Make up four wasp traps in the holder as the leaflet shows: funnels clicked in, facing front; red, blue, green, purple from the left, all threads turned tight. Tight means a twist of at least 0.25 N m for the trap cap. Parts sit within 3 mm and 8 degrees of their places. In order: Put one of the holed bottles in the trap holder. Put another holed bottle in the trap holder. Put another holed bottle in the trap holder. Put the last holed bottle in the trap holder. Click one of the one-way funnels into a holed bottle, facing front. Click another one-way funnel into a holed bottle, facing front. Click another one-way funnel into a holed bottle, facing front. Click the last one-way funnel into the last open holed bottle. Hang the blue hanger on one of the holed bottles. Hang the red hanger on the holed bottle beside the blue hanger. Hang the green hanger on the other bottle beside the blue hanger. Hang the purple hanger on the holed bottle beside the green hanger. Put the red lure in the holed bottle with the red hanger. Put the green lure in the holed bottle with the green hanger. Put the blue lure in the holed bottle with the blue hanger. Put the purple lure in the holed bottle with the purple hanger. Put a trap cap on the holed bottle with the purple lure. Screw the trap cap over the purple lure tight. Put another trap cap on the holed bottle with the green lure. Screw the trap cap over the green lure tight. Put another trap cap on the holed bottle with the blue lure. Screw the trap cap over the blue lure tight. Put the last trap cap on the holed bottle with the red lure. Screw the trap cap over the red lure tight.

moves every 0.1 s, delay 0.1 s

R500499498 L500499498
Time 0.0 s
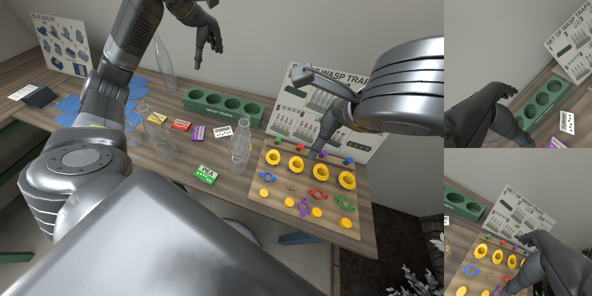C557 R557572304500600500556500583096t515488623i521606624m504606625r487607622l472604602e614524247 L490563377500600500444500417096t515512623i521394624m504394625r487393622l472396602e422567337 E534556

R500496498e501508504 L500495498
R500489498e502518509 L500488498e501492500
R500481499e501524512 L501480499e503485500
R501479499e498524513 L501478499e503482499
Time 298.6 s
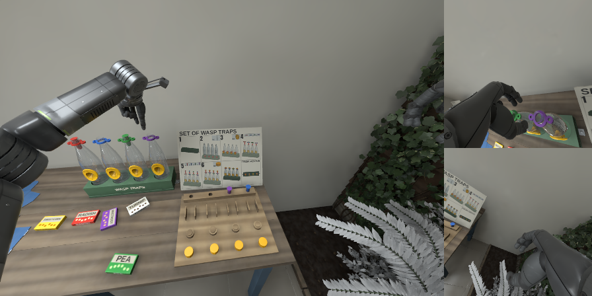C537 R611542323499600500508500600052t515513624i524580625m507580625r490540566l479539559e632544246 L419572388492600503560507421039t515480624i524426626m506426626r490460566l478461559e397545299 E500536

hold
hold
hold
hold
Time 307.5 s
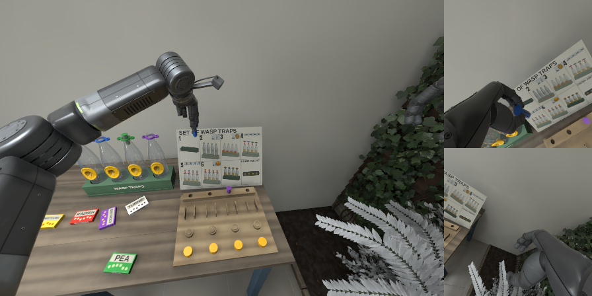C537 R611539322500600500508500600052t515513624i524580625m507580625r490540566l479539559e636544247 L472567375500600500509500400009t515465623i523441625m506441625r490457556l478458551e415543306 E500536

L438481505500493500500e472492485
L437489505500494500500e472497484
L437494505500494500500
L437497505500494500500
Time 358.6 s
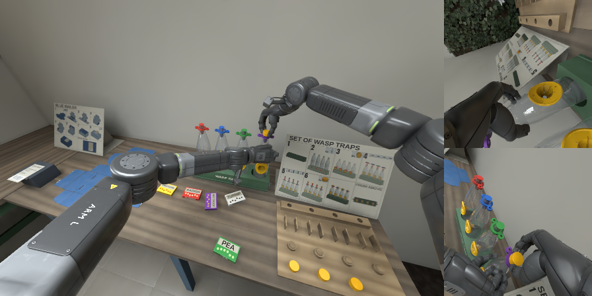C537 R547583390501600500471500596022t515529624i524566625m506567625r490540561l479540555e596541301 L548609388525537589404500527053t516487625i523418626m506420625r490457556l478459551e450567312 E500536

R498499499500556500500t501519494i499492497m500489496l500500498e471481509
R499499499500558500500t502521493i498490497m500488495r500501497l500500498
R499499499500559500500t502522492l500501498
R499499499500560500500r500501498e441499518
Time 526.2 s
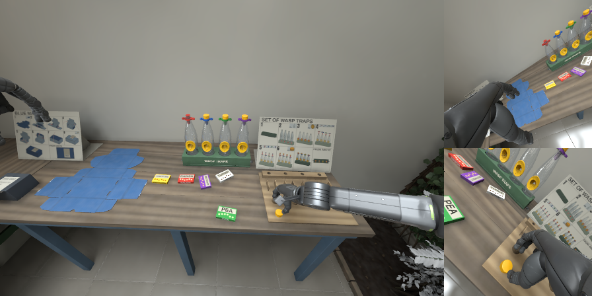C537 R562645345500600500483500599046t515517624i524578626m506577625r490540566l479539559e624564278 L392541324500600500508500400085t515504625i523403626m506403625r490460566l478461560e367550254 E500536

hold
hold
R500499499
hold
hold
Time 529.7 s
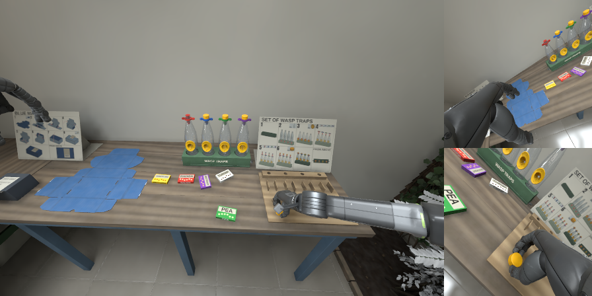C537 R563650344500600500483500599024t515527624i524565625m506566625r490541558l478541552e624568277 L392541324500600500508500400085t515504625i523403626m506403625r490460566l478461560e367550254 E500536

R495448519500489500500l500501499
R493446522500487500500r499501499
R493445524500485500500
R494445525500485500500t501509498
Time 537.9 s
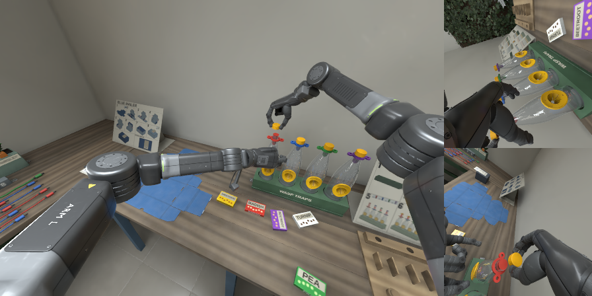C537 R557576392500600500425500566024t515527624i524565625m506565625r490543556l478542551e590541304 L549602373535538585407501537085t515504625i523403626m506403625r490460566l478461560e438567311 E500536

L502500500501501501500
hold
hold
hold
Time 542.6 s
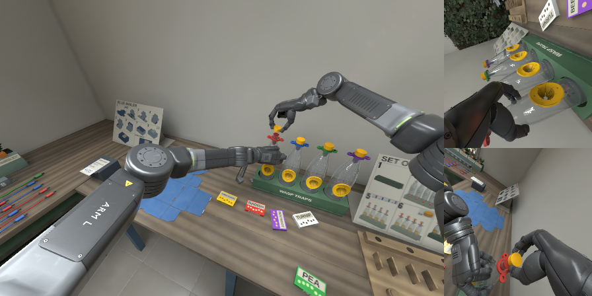C537 R557577389488599510426484565024t515526624i524565626m507565625r490543556l478542551e604544297 L556610386537537585408500540052t515487625i524418626m506420625r490458556l478459551e459562311 E500536

R501501493504500505500
R502502492504500505500
R501502494504500504500
R501503496503500503500
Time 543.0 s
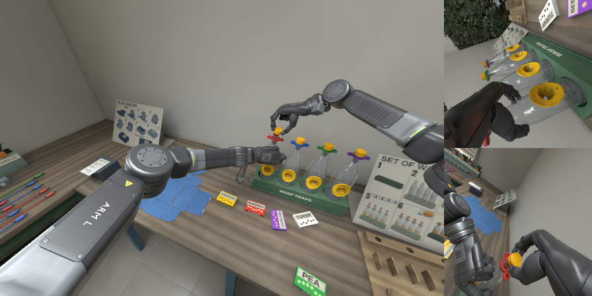C537 R558578387482597515427476564024t515526624i524565626m507565625r490543556l478542551e609548293 L556610386537537585408500540052t515487625i524418626m506420625r490458556l478459551e459562311 E500536

R499504497
R497503499
R496501501499500499500
R495500503497500497500
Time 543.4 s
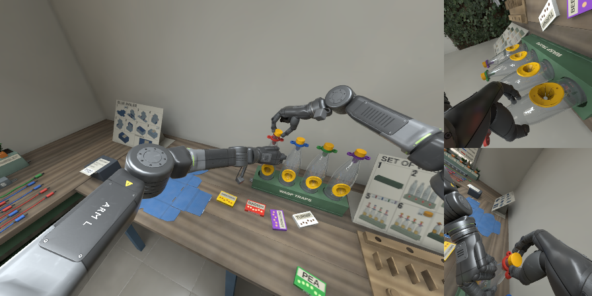C537 R558580386479596518428472563024t515526624i524565626m507565625r490543556l478542551e611550291 L556610386537537585408500540052t515487625i524418626m506420625r490458556l478459551e459562311 E500536

R494500503494500493500
R494500503491500489500 Lt504469493i498517497r500499499
R495501502489500486500
R496502501490500487500
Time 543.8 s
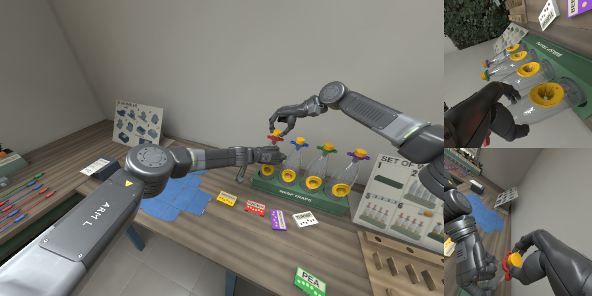C537 R557581387486598511426482565024t515526624i524565626m507565625r490543556l478542551e606547295 L556610386537537585408500540052t515487625i524418626m506420625r490458556l478459551e459562311 E500536

R497503499492500491500
R499504498496500495500
R500504498
hold
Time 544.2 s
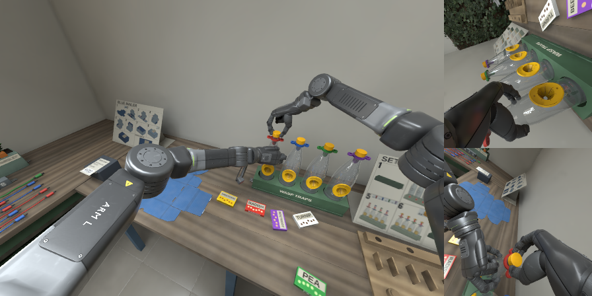C537 R557582387499600500425499566024t515526624i524565626m507565625r490543556l478542551e599543300 L556610386537537585408500540052t515487625i523419625m506420625r490457556l478459551e459562311 E500536

hold
hold
R498499499500507499500t502512497i499494498m499493497
R498499499500515499500t503520494i498490497m499490495
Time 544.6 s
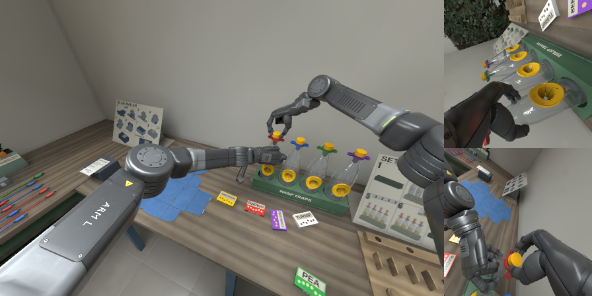C537 R557583387499600500425499566024t515527624i524565626m507565625r490543556l478542551e599544300 L556610386537537585408500540052t515487625i523419625m506420625r490457556l478459551e459562311 E500536

R499499499499529499500t503525492i498488496m499487494e509484490
R499499498500539500500
R499499498500546500500i498487496
R498499498500548500500
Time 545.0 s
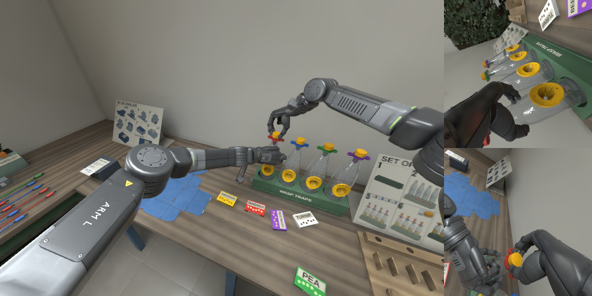C537 R557583387501600499450501586022t515528624i524564625m505565624r490543556l478542551e602539297 L556610386537537585408500540052t515487625i523419625m506420625r490457556l478459551e459562311 E500536

R498499499500549500500e483474502
R498499499500552500500
R499499499500555500500
R499499499500558500500e455485517
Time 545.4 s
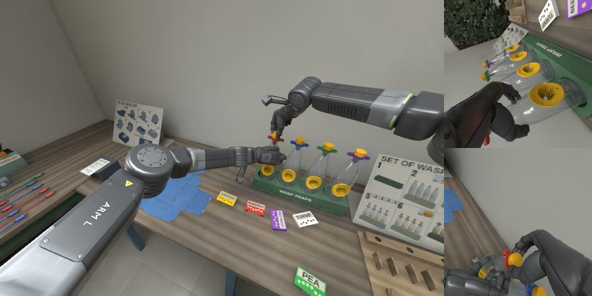C537 R557583387500600499511501599022t515528624i524564625m505565624r490543556l478542551e597529297 L556610386537537585408500540052t515487625i523419625m506420625r490457556l478459551e459562311 E500536

R499499499500559499500
R499499499500558499500
R498499499500555499500
R498499498501547500500
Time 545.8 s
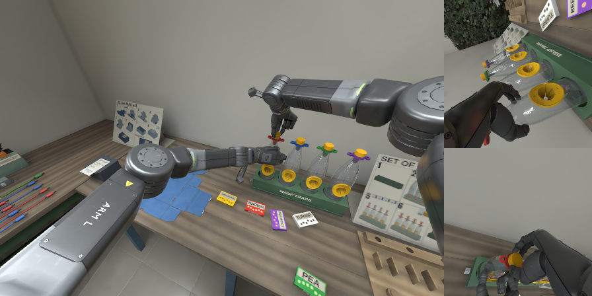C537 R557583388500600499576501565022t516527624i524564625m505564624r490543556l478542551e579526303 L556610386537537585408500540052t515487625i523419625m506420625r490457556l478459551e459562311 E500536

R499499498500539500500
R500499498500534500500t502521493i498489497m500490496
R500499498500525499500t501509498i499496499m500496499
R499499497500514499500t500499500i500501500m500501500
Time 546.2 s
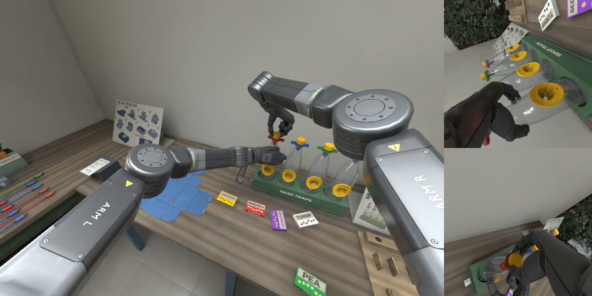C537 R557584388499600500599501515022t516527624i524564625m505564624r490543556l478542551e561534309 L556610386537537585408500540052t515487625i523419625m506420625r490457556l478459551e460562311 E500536

R499499497500506500500t500499500i500501500
R500499498500503500500t500499500i500502500m500501500
R500499499500495500500t500499500i500502500m500502500
R500499499500484499500t500496500i500505500m500505500r500500501
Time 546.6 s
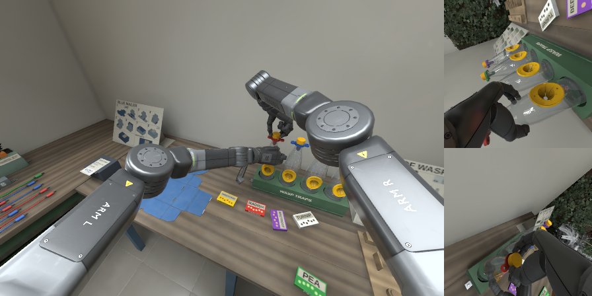C537 R557584387499600500600501501026t515525624i524566626m506566625r490543556l478542551e554538310 L556610386537537585408500540052t515487625i523419625m506420625r490457556l478459551e460562311 E500536

R500499498500476500500t500494500i500507500m500507500r500498504l500500503
R500498497500473500500t500496500m500505501r500499504l501498505
R499498497500468501500r500500504l500499503
R499498498500457500500m501501500r500500504l501498504
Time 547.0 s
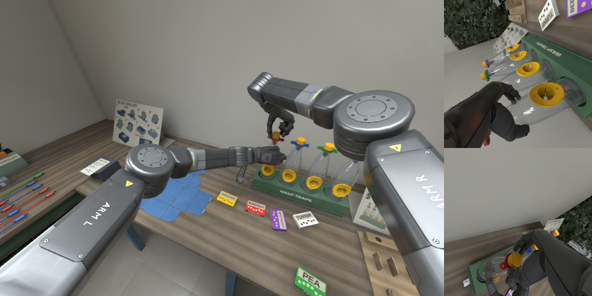C537 R557584387500600500596500526038t515520624i524573626m506573625r490541560l478541554e566532308 L556610386537537585408500540052t515487625i523419625m506420625r490457556l478459551e460562311 E500536

R499499499500447500500r500500503e555490481
R499499499500441501500l501499503
R499499498500440501500r500500502l500500502e551502479
R499499498500441501500
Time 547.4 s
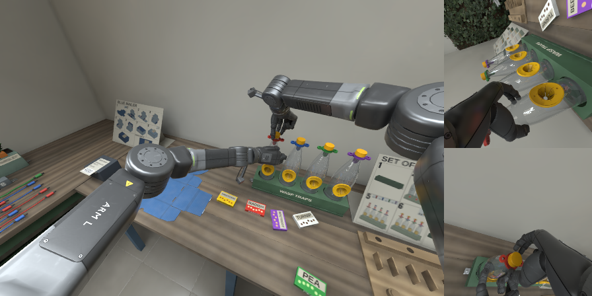C537 R557584387500600499562501579039t515520624i524574626m506574625r490542564l479539558e586528302 L556610386537537585408500540052t515487625i523419625m506420625r490457556l478459551e460562311 E500536

R498498499501443501500r500499501
R499499500501447501500r500499501
R499499500501450500500t500501500i499498500m500499500r500499501
R499499500500451500500t500507500i499492500m500494500
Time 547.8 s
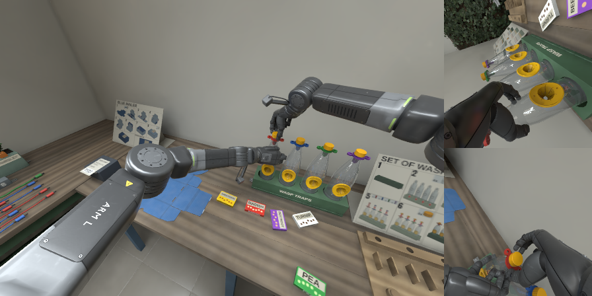C537 R557584387500600499492501600039t515520624i524574626m507574625r490541565l479539559e600533296 L556610386537537585408500540052t515487625i523419625m506421625r490457556l478459551e459562311 E500536

R499498499500451500500t500512500i500487500m500488500e496534511
R499499499500457501500t500506500i500497500m500494500e488535515
R499500498501473501500t500507498i500497499m500498499r500500499l500500499
R499500498500496500500t501516495i499493497m499495497r500500497l500500497e498511502
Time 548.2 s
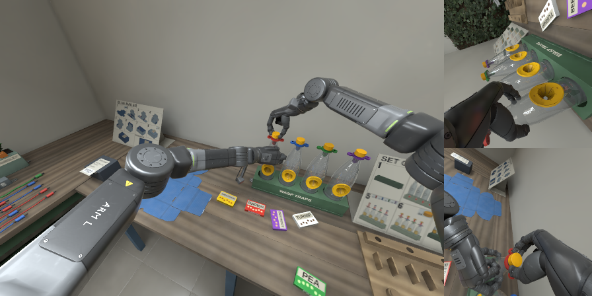C537 R557583388500600500435500576025t516526625i524566626m507567626r490540566l479539559e600545299 L556610386537537585408500540052t515487625i523419625m506420625r490457556l478459551e459562311 E500536

R499499498500521499500t501522492i498489496m499491496l501500497e508499495
R499499498500539499500t500514496i499492498m500494498r500500497
R499499499500548499500r500500497l501501498
R499499499500551500500t502515495i499491497m500493497l501500498
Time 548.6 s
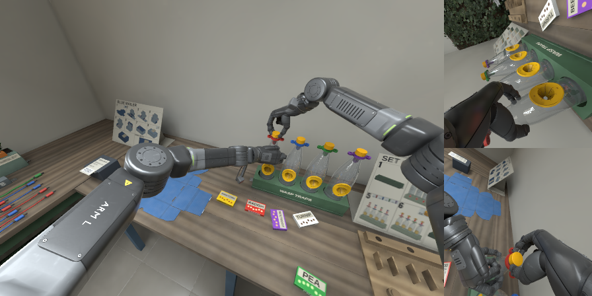C537 R557583387500600499448501585023t515529624i524566625m506567625r490540563l479539557e602546298 L556610386537537585408500540052t515487625i523419625m506420625r490457556l478459551e459561311 E500536

R499499499500553500500t502518494i498490497m500491496r500500497l500500498
R498499499500555500500t502514496i498493498m500493498l500500498e479481509
R499499499500557500500r500501497l500500498
R499499499500557499500m500494498l500501498
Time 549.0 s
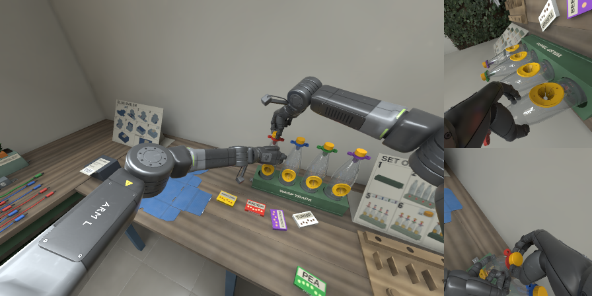C537 R557584387500600499513501599023t515528624i524566625m506567624r490540560l479540554e599540298 L556610386537537585408500540052t515487625i523419625m506420625r490457556l478459551e459561311 E500536

R499499499500557499500r500501498
R499499499500557499500t501512497i499493498e444496521
R499499499501544500500t500506498i499497499m500497499
R499498498501525500500t499500500i500501500m500501500r500500501l500499501
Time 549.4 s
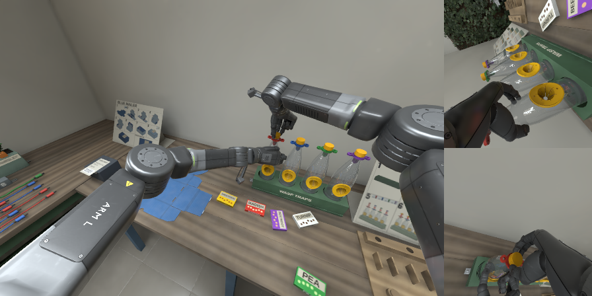C537 R557584388500600499577501564023t516528624i524566625m506567624r491541557l479541552e583537306 L556610386537537585408500540052t515487625i523419625m506420625r490457556l478459551e459562311 E500536

R500499498500510500500t500499500
Rt500499500i500502500m500502500
R500499499500487500500t500499500i500502500m500503500
R499499499500465500500t500497500i500504500m500504500e534494488
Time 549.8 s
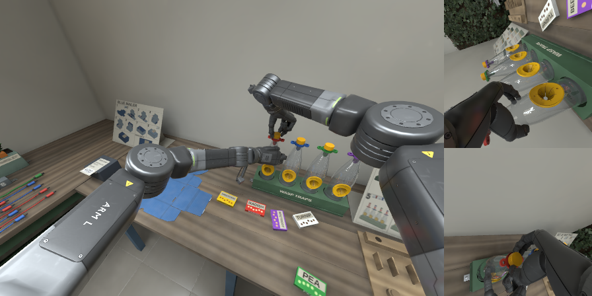C537 R557584387499600500590501544027t515526624i524568625m506568624r491541558l478540553e576537308 L556610386537537585408500540052t515487625i523419625m506420625r490457556l478459551e460562311 E500536

R499498499500448500500t500495500i500505500r500499503l500500502
R499498497500442500500t500495500m500502500r500499504l501498503
R499498498500440500500l501499505
R498499498500440500500
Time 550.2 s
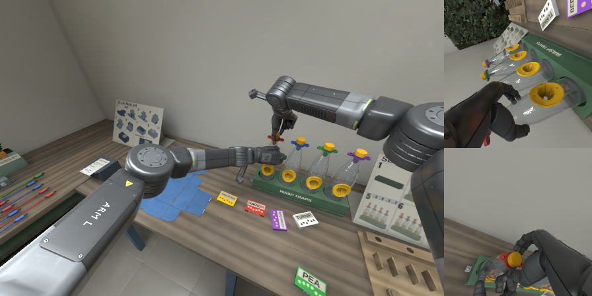C537 R557584387500600499553501585036t515521624i524573625m506572625r491540561l479539555e591536302 L556610386537537585408500540052t515487625i523419625m506421625r490457556l478459551e459562311 E500536

R498499499501442501500m500501500r500500502l500501503e528516487
R498498499501446501500
R499497500501449501500t500504500i500496500m500497500r499500503
R498498500501450501500t500510500i500491500m500491500l500500501
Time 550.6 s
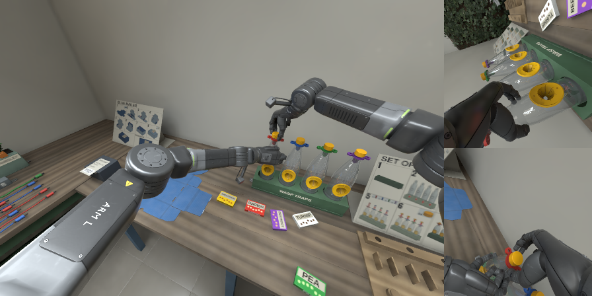C537 R557584387501600499482501598039t515520624i524574625m507573625r491540563l479539559e602541297 L556610386537537585408500540052t515487625i523419625m506421625r490457556l478459551e459562311 E500536

R499499499501453501500t500511500i500489500m500489500
R498499499501467501500t500501500i500499500m500500501r500500501
R499499498501487500500t500507498i499499499m500499499r500500499l500500498
R499499498500514499500t501517495i498494498m499495497r500500497l501500497
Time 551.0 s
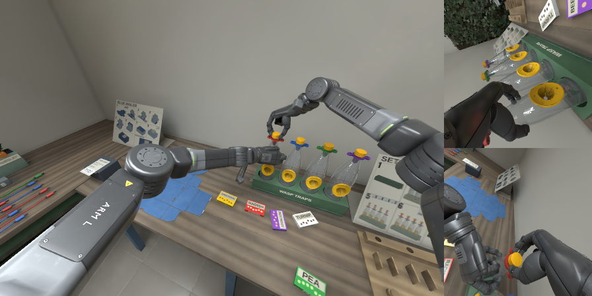C537 R557584388500600500431500572026t516526625i524567626m506567626r490540566l479539560e600548300 L556610386537537585408500540052t515487625i523419625m506421625r490457556l478459551e459562311 E500536

R500498498500535499500t502522493i498490497m499490496e512484490
R499498499500547500500m500489496r500500497l501501497
R499498499500549500500t501514496i499491498m500490497r500500497
R498499499500551500500l501500498
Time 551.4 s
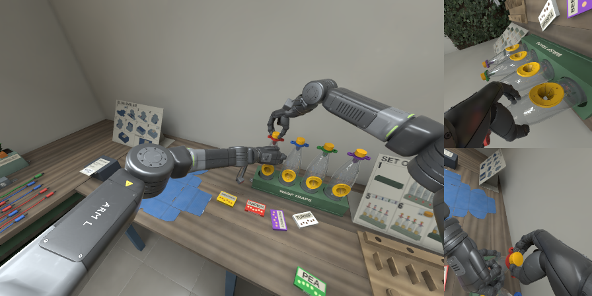C537 R557584387500600499458501591023t515529623i523566625m506568625r490540563l479539557e603544297 L556610386537537585408500540052t515487625i523419625m506420625r490457556l478459551e459562311 E500536

R498499499500553500500r500500497l500500498
R498499499500556500500i499492498l500500498e472484513
R499499499500557500500r500501497l500500498
R500499499500558499500l500501498
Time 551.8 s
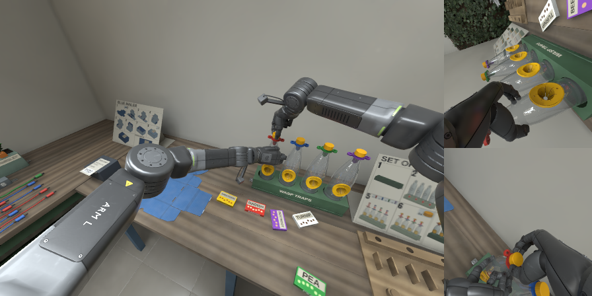C537 R557584387499600499524501597023t515529624i524566625m506567625r490540559l479540554e597537299 L556610386537537585408500540052t515487625i523419625m506420625r490457556l478459551e459562311 E500536

R500499499500557499500e447496522
R499498499500549499500
R499498498500530499500i499493498r500501499l500501499
R499499498500512500500
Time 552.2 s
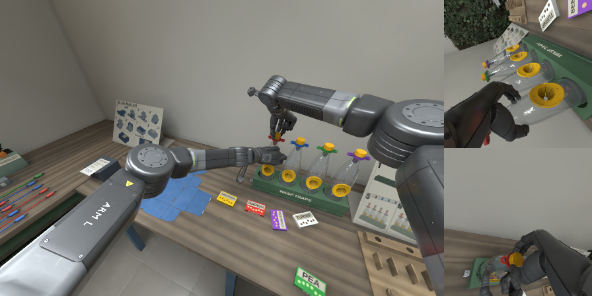C537 R557584388500600500582501557023t515528624i524566625m506567625r490541557l478541552e580535306 L557610386537537585408500540052t514487625i523419625m506420625r490457556l478459551e460562311 E500536

hold
R500498498500500500500t501516495i499492498r500502499
Rt501515496i499493498r500501500
R499498499500501499500t500506499i499497500m500496499
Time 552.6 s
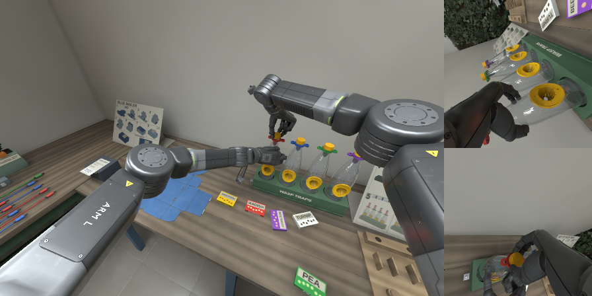C537 R557584387499600500588501548023t515528624i524565625m506567625r490542556l478542551e577535307 L557610386537537585408500540052t514487625i523419625m506420625r490457556l478459551e459562311 E500536

R499498499501503499500t500499500i500501500m500501500r500499500
R500498498501504500500t500499500i500501500r500499500
R500499498t500499500i500502500m500502500 Lt506468493
R500499498500485500500t500499500i500502500m500503500
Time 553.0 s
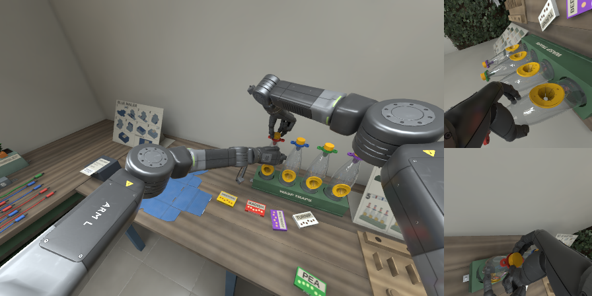C537 R557584387500600500589500545027t515526624i524567625m506568625r490542556l478542551e576536307 L556610386537537585408500540052t514487625i523419625m506420625r490457556l478459551e460562311 E500536

R500499499500463500500t500496500i500505500m500505500r500500501l500500501
R500498498500447500500t500495500i500505500r500499502e551497480
R500498498500441500500r500499506l501498505
R498498498500440500500l500499503
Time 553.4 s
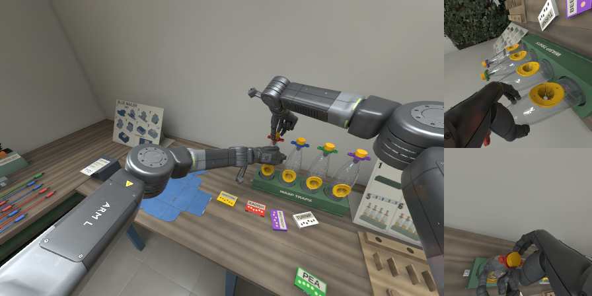C537 R558584387500600500567500574035t515522624i524572625m506573625r490541557l478542552e588535303 L556610386537537585408500540052t515487625i523419625m506421625r490457556l478459551e460562311 E500536

R498498499500440501500l501498505
R498498499501443501500r500500502l501499504e527517488
R498498500501446501500r500500502l501499504
R498498500501449501500t500505500i500495500m500495500r500500503
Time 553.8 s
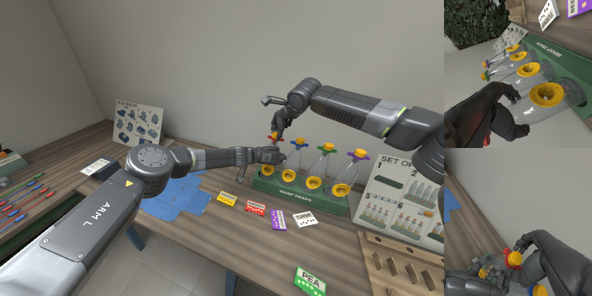C537 R557584387500600499496501600038t515520624i524573625m506573625r490540563l479539557e601540297 L556610386537537585408500540052t515487625i523419625m506421625r490457556l478459551e459562311 E500536

R498499499501451501500t500511500i499489500m500490500l500500501
R499498499501454501500t500509500i500492500
R499498499501470500500t500504499i499498499m500499499l500500499
R498499499501490500500t501511496i499495497m500497497r499500498l500500498e495509504
